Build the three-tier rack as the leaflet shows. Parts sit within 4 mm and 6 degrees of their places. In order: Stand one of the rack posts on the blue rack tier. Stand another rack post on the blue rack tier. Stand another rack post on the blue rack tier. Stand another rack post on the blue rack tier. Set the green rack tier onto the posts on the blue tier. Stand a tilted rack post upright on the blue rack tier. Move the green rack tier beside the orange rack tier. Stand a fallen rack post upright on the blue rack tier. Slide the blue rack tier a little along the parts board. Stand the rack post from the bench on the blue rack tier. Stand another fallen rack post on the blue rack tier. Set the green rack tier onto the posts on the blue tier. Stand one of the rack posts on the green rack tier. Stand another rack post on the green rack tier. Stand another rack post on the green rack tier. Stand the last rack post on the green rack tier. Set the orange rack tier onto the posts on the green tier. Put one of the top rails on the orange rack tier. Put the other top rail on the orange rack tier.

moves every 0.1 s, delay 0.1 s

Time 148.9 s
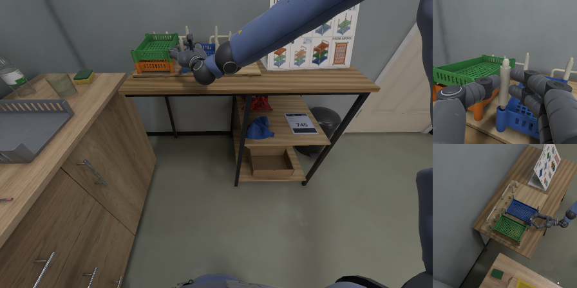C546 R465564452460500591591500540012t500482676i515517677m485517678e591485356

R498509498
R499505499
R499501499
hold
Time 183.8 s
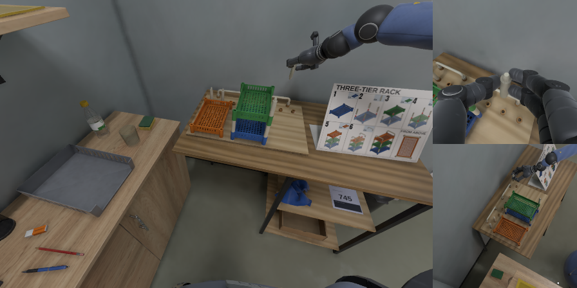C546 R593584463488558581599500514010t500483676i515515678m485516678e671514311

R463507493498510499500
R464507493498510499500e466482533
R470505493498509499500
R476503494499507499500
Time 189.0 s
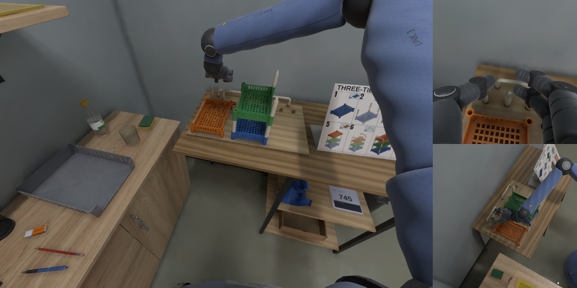C546 R504611483513557581599500485030t500473676i515526678m485525678e582512369

R476518507
R483512505
R491505502
hold
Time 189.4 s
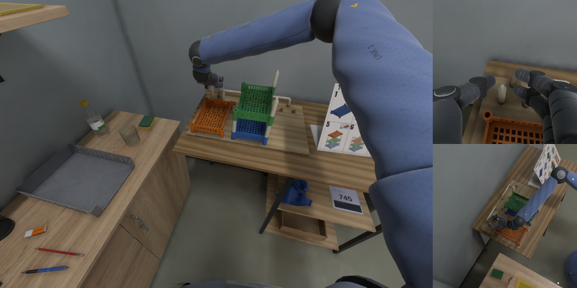C546 R493620486513557581599500485030t500473676i515526678m485525678e571520373

hold
hold
R499507500
R500517502501500500500
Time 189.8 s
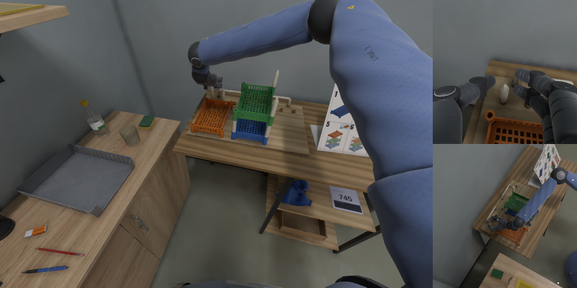C546 R493620487513557581599500485030t500473676i515526678m485525678e570520373

R500523502
R500522502t500504500i500496500m500497500
R500519502t500511500i500488500m500489500
R500516501t500511500i500488500
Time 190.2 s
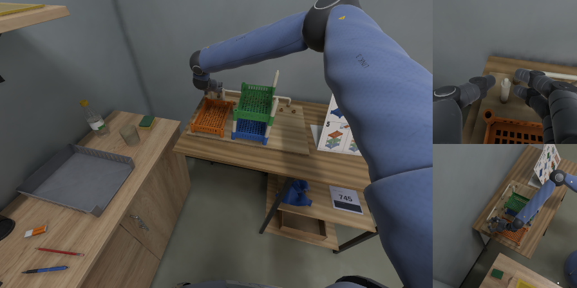C546 R493629488513556582599500485029t500474676i515525678m485525678e569526374

R499508500t500501500i500498500m500499500
Rt500504498i500497498m500498499
R500499499t500507497i500495497m500495498
Rt500510497i500492498m500492498
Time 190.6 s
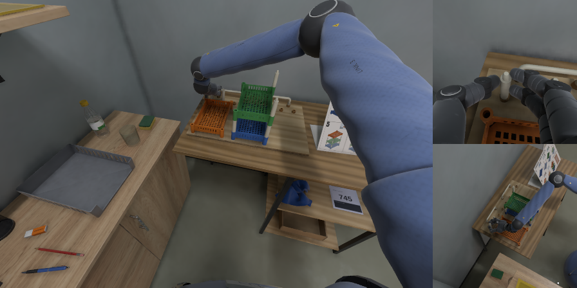C546 R493633489513556582599500485015t500481676i515517678m485519678e568529375

Ri500493498
hold
R499497499
R499489499
R499478498e499488498
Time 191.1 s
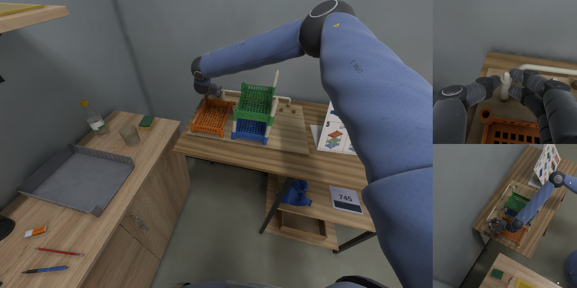C546 R493633489512556582599500485011t500483676i515516678m485517678e569529375

R501467494
R503461487500499500500
R508462474499498500500
R512467462499496500500
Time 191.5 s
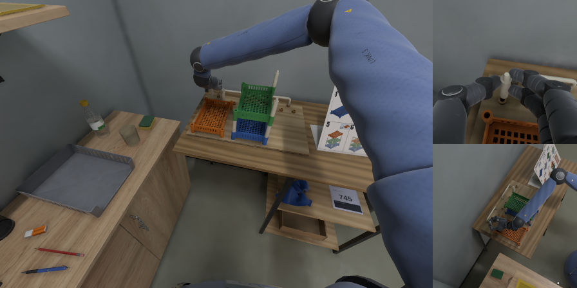C546 R494621486512556582599500485011t500483676i515516678m485517678e572520373

R514469456499496499500
R515470456499496499500
R514471456499496500500
R514471455499497500500e531476484
